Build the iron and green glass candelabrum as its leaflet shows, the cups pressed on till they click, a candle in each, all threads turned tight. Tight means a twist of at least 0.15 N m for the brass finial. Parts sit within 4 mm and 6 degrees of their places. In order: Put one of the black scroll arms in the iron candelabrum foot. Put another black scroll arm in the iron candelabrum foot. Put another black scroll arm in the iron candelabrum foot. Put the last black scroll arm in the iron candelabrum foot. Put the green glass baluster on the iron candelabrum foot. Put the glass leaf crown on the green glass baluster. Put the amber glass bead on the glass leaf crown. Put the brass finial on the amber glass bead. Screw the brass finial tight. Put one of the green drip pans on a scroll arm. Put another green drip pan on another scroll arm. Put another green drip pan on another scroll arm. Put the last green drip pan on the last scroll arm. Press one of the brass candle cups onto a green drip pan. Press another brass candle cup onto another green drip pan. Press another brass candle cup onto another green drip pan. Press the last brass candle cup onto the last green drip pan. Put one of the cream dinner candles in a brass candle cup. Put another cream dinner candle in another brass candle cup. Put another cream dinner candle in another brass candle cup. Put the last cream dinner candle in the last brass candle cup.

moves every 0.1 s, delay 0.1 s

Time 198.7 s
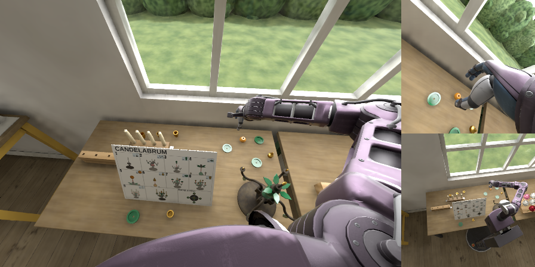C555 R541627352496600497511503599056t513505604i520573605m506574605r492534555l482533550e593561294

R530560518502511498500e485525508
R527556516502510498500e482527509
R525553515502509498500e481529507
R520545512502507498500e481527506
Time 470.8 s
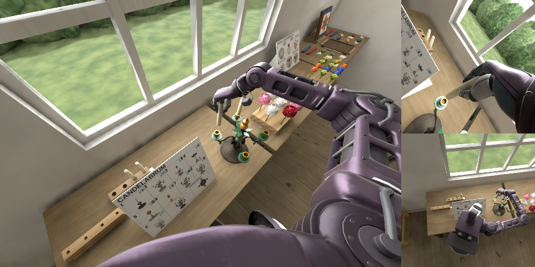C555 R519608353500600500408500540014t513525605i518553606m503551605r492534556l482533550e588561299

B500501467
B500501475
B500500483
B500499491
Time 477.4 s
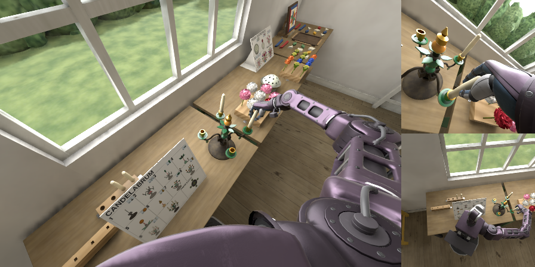C555 R566637369493600498440498580014t513525605i518553606m503551605r492534556l482533550e593572291

hold
hold
hold
hold
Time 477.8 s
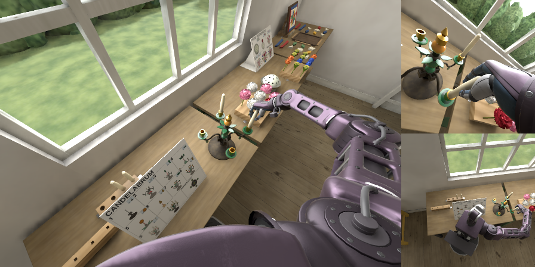C555 R566637369493600497440498580014t513525605i518553606m503551605r492534556l482533550e592572291

hold
R499499498t499501500i500498500m500497499
R499498498t500501500i500499500m500499500
R499492499t500498500i500502500m500502500
R499484499t500497500i499505500m500504500
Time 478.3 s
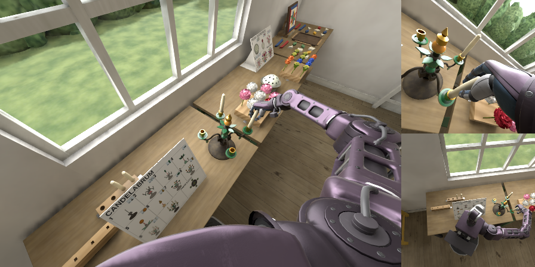C555 R566637369493600497440498580015t513524606i518553607m503551605r492534556l482533550e593572291

R499475499t500492499i499510499m500510500
R499469499t500491499i501510499m501511500
R498468499i502506499m502508500
R499470499t500497500
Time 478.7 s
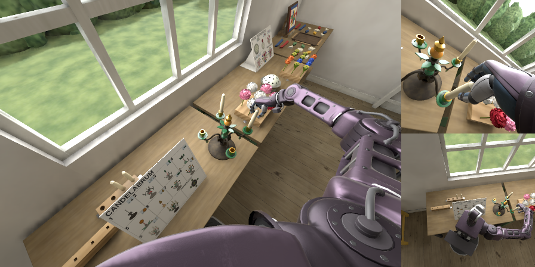C555 R566629369493600497440498580031t513517605i518562606m503560605r492534556l482533550e595568289

R499476499
R499484499
R498491499t500501500m501500500
hold
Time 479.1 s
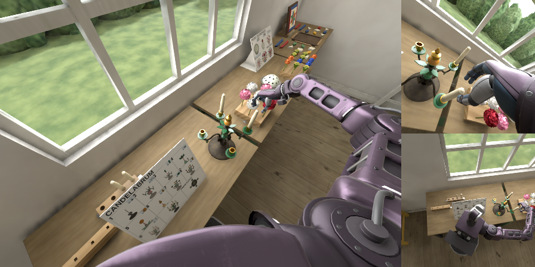C555 R566620369493600497440498580037t513514605i519564605m505563605r492534556l482533550e597565288

hold
hold
R492493497500499500500
R484486494
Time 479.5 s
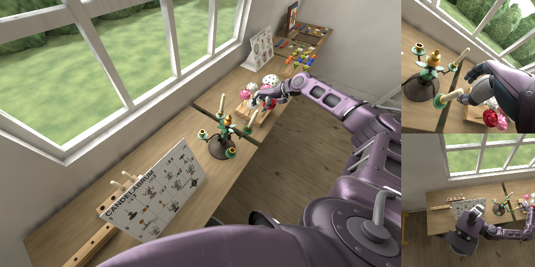C555 R566619369493600497440498580036t513515605i519564605m505563605r492534556l482533550e597564288

R470480489500498500500
R460479486500497500500
R457482485499496500500
R461486487500496500500e498494504
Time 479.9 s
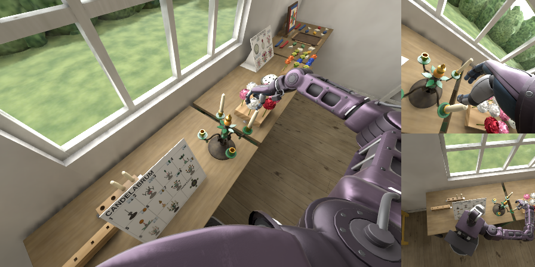C555 R557613366493600497438498578036t513515605i519564605m505563605r492534556l482533550e597562288

R471494490e498495504
R480499493
R489501495
hold
